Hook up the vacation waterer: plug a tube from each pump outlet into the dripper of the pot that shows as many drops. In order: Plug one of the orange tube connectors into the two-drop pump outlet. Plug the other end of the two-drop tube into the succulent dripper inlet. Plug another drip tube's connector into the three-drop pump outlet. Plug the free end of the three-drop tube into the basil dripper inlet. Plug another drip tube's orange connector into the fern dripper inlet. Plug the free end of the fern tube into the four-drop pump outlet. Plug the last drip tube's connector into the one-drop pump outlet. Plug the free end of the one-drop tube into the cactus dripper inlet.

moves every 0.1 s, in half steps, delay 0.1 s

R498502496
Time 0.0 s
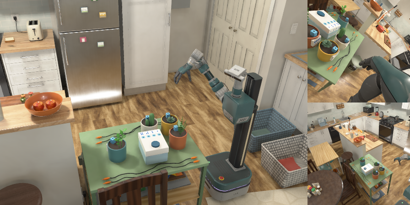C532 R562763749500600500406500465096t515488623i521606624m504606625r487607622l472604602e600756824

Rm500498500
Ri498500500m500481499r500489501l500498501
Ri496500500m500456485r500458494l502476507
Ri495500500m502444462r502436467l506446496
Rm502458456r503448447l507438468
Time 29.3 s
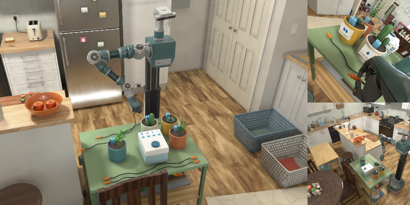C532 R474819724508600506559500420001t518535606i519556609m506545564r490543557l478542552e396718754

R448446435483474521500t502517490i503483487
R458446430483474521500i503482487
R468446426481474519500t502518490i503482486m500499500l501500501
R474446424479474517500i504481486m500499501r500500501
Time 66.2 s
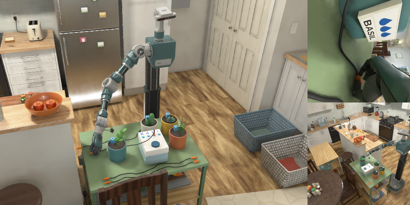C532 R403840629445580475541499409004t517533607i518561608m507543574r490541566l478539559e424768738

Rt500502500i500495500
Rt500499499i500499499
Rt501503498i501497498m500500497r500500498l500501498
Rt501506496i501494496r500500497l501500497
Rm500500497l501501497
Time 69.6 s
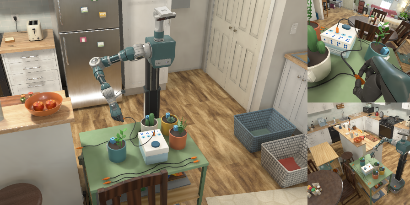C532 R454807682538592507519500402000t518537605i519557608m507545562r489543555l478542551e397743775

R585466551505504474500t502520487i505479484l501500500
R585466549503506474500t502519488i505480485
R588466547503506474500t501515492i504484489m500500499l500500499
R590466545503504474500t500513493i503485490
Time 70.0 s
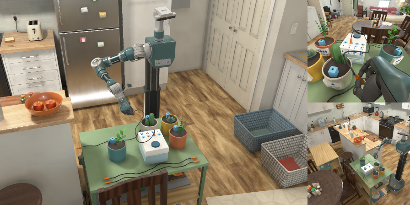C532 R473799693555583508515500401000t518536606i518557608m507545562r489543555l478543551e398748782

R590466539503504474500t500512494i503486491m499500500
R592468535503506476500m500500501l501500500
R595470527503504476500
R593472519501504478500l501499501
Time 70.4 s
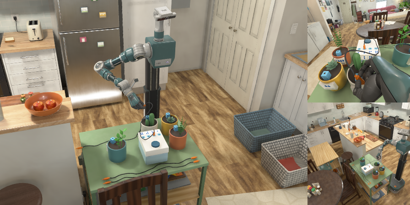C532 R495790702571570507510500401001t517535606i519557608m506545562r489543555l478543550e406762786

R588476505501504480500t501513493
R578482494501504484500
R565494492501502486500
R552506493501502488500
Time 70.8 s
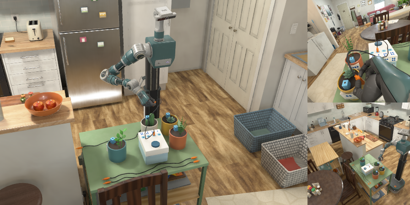C532 R512785703580560506507500400001t517535606i519557608m507545562r489543555l478542551e415775783

R532518498
R514524501500500498500
R504518502500500498500
hold
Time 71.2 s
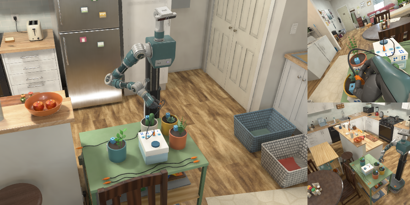C532 R519788702583555506507500400001t517535606i519557608m507545562r489543555l478542551e422781783

hold
hold
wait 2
R500500500
hold
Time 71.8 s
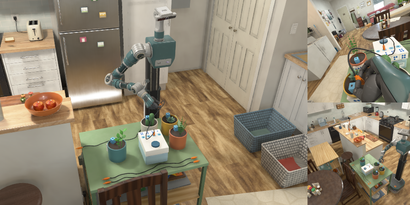C532 R519789702584554505506500400001t517535606i519557608m507545562r489543555l478542551e422781783

R502500500
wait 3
R502500502
hold
R500490504
R498478508500502498500
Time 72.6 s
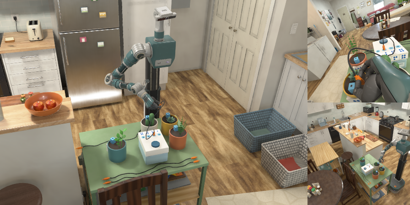C532 R519790701584555505506500400001t517535606i519557608m507545562r489543555l478542551e422781783

R489482515500506494500
R481496523499510490500
R474504531497514484500
R474508533497516478500
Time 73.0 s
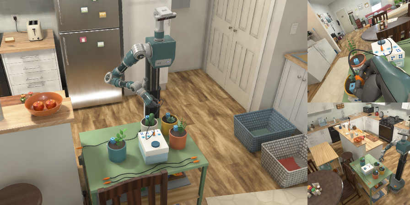C532 R517787704586551502502500400001t517535606i519557608m507545562r489543555l478542551e421780789

R474510533497518476500
R472510531495522476500
R474510529495520478500
R478508527495518480500
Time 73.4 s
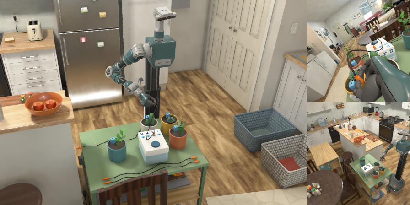C532 R510788711593533486486498401001t517535606i519557608m507545562r489543555l478542551e421772811

R483508521495516482500
R489506515495512486500
R493504510497510490500
R496504508498508492500
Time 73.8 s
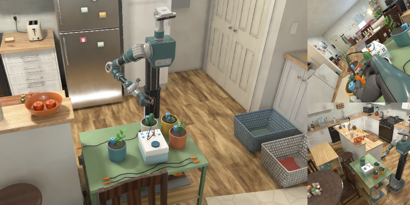C532 R506789715595521475475496403001t517535606i519557608m507545562r489543555l478542551e420768816

R498502506498504494500
hold
hold
hold
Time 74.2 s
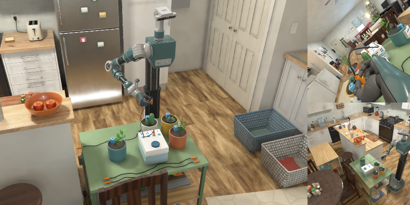C532 R505789716594517472472497404001t517535606i519557608m507545562r489543555l478542551e419767817

hold
hold
R504500498
hold
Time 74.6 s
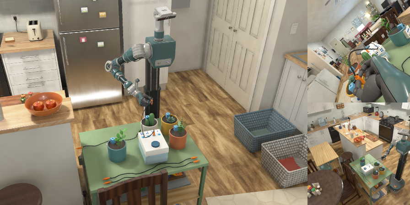C532 R505789716594517472472497404001t517535606i519557608m507545562r489543555l478542551e419767816

R504502498
hold
hold
hold
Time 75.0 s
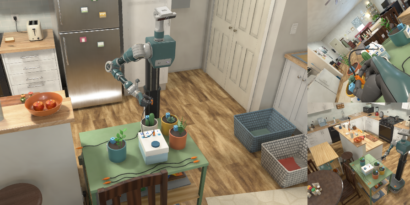C532 R505789715594517472472497404001t517535606i519557608m507545562r489543555l478542551e420767816

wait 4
Re492496494
Re487492489
Rt502512494e483490485
R504500500e479488479
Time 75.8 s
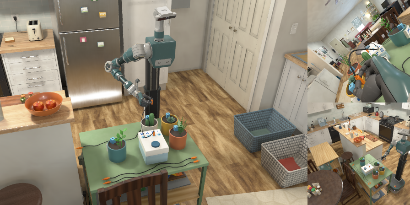C532 R505789715595517472472497404001t517535606i519557608m507545562r489543555l478542551e419767816

Re473486472
Re466480462
Re459474450
R508500494500502500500e472486456
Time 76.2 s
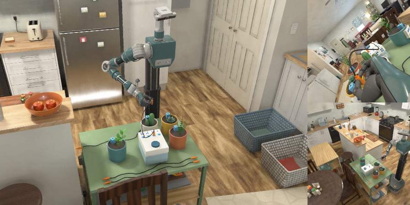C532 R505789715594517472472497404001t518535606i519557607m507545562r489543555l478542551e412762808

R527500487500508502500e520530495
R549498479498514500500e548562503
R568498474498516500500e546568468
R574502470500518502500e545566448
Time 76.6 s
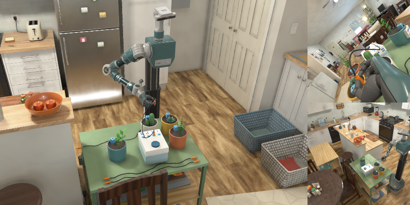C532 R512789712592516465465496406001t518535606i519557607m507545562r489543555l478542551e416769806

R570504470502518502500e558566457
R564504471500518502500e568562472
R557506477500516502500e569554482
R549508481500512502500
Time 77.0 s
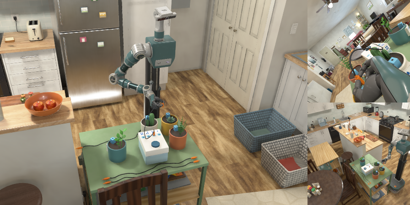C532 R528791704586518452451496413001t518535606i519557607m507545562r489543555l478542551e433787797

R537512486500510500500
R525518489500508500500
R514522497
R506518500
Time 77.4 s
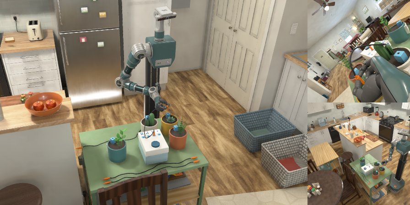C532 R533794701583518447447496416001t518535606i519557607m507545562r489543555l478542551e442792797

R502510502
hold
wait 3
R500500502
R498500502
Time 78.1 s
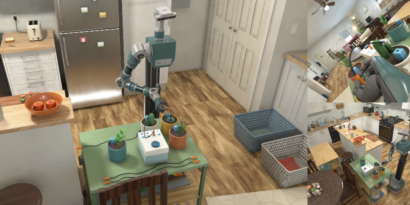C532 R533795701583518447447496416001t518535606i519557607m507545562r489543555l478542551e442792797

hold
hold
hold
R504502498500500502500
R504506496
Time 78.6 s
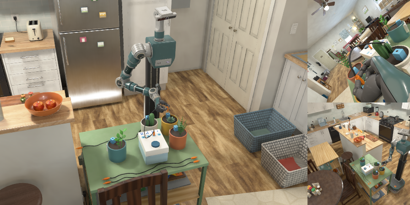C532 R533795702583518447447496416001t518535606i519557607m507545562r489543555l478542551e442792797

R504508496
R506506496
R506506496
R506506496
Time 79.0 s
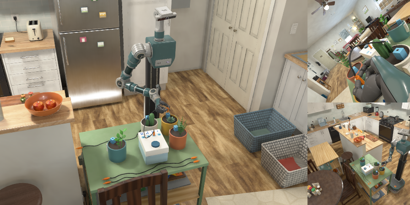C532 R534797700583519447447496416001t518535606i519557607m507545562r489543555l478542551e443792796

R506506496
R506506496
R504506498500500502500
R502506502
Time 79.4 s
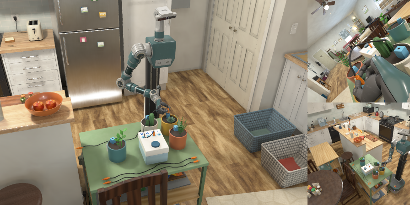C532 R535798699583518447447496416001t518535606i519557607m507545562r489543555l478542551e444793796

R500510504
R500512504
R502514502502500500500t500516492i503484489
R502516502t501518489i504482486
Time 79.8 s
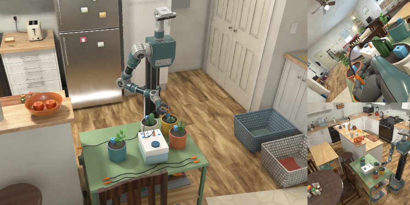C532 R534799700583519447447495416001t519535606i519557607m507545562r489543555l478542551e444793796

Rt501521487i505479484
Rt502523485i505477481
Rt502526483i506475479
Rt502527482i506475478
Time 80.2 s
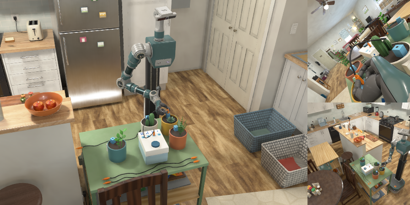C532 R534801699583519447447496416000t519536606i519557607m507545562r489543555l478542551e444793796

hold
R506510502497500510500i506474477
R506512502495500518500
R506512502497500514500
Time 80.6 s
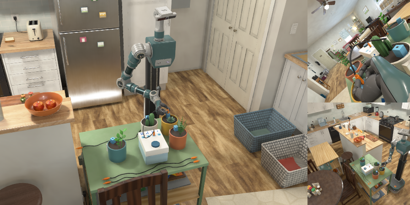C532 R534801700582522446447492416000t519537606i519557607m507545562r489543555l478542551e444793795

R504512502
R502514502502500498500
R502516502504500494500
R502516502504500494500
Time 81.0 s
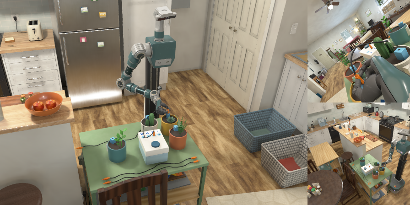C532 R535801700581524446447489416000t519537606i519558607m507545562r489543555l478542551e444793795

R502516502502500498500
hold
hold
hold
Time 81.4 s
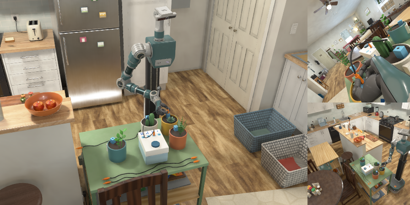C532 R534801700582522447447491416000t520537606i519558607m507545562r489543555l478542551e444793795

hold
R504510502504500506500
R506508502505500512500
Rt500524483i506473476
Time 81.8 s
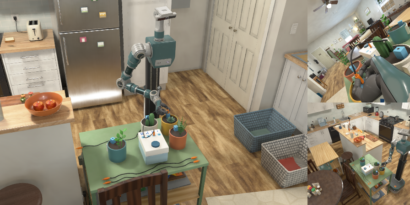C532 R535801700581526447447490415000t520538606i519558607m507545562r489543555l478542551e444793794

R504510502504500504500
R502508500508500504500
R502508500512500505500e500500494
R502510500510500499500e502500502
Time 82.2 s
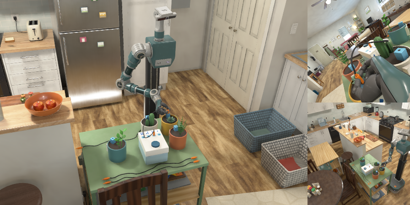C532 R535801699580531448448493415000t520537606i519558607m507545562r489543555l478542551e443793793

R502510502507502490500e502500508
R500510504499502488500e507500520
R500510504489500487500
R500510506482500491500
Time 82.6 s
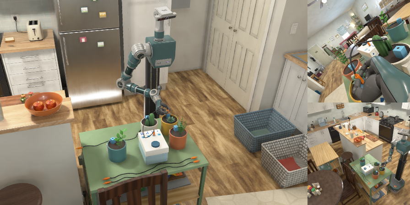C532 R534801699582524447447495415000t520537606i519558607m507545562r489543555l478542551e445793796

R502510506482500497500
R504510504488500505500
R504510504493500510500
R504510502503500514500
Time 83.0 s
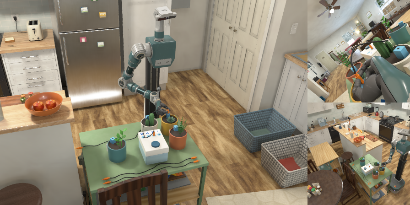C532 R534801700582519445447486416000t520537606i519558607m507545562r489543555l478542551e447793799

R504510500511500513500
R504512500512500505500e504500504
R502514500508500494500e507500510
R502516502e504500508
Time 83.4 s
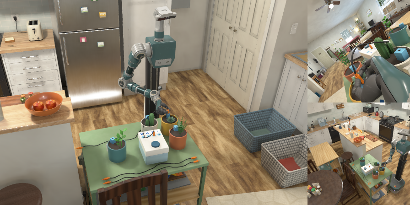C532 R535801700581525447448489415000t520537606i519558607m507545562r489543555l478542551e448793799

hold
hold
R502508500
R502502500
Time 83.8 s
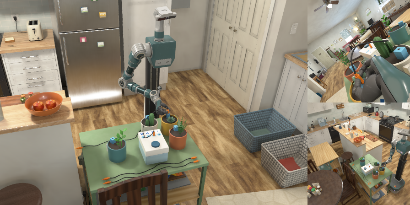C532 R535801700581525447448490415000t520537606i519558607m507545562r489543555l478542551e447793799

R502500500502500500500
hold
hold
hold
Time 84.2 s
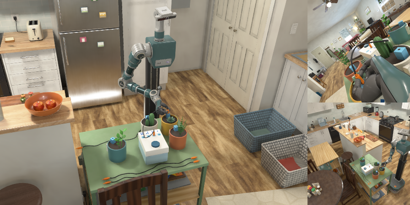C532 R535801699581525447448491415000t519537606i519558607m507545562r489543555l478542551e447793799

hold
hold
R502502500502500500500t499514492i503482488
R502500498504500500500t500501499i500498499
R502498498506502504500t500499500i500501500
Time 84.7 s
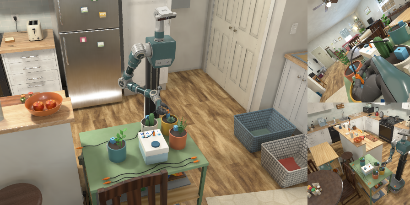C532 R535801699581525447448492415000t519537606i519558607m507545562r489543555l478542551e447793799

R502498498507502510500t500499500i499502500
R502498498511502519500t500499500i500502500
R502496500517502525500t500498501i500502500
R502496500521502527500t500497500i500503500
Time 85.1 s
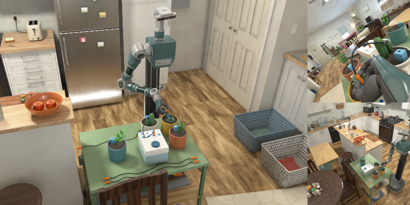C532 R534801699578535448447493416003t519534606i518560608m507545562r489543555l478542551e445794794

R504496502521502527500t500497500
R504494502521502527500t500498499
R504494502521500527500m500499504r500498504l500499503
R502494500521500527500t499499500m500499506r500499503
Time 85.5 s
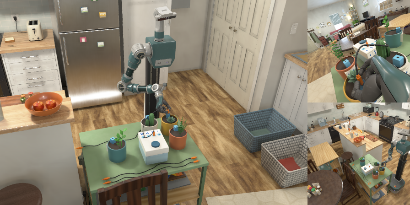C532 R534801699568557454447495416008t519531606i518563608m507545562r489543555l478542551e447796785

R502494500520502529500r500498507l501498506
R504492502520502529500m500500506r500499504l501499503
R504492502521500527500i499501500m500500506
R502492502521500527500t499500500m500499505r500500502l500500502
